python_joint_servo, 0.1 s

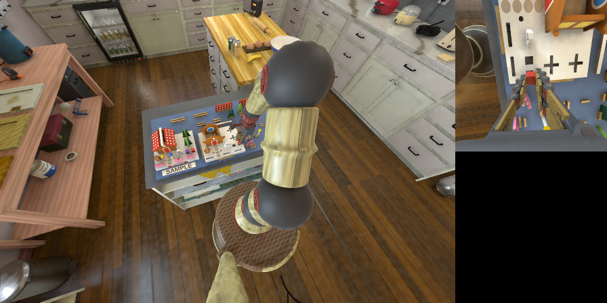R joints 38 -7 41 112 15 30 60, 385 -231 78, 14 5 -99, 93 -36 11, 18. Torso joints 221. Base. Camera 27 148 836, 39 -31 -87, -62 -79 0
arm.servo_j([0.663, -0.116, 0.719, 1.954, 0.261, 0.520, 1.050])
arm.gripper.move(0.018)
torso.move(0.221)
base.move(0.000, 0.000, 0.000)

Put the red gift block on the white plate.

arm.servo_j([0.663, -0.114, 0.724, 1.955, 0.265, 0.514, 1.047])
arm.gripper.move(0.000)
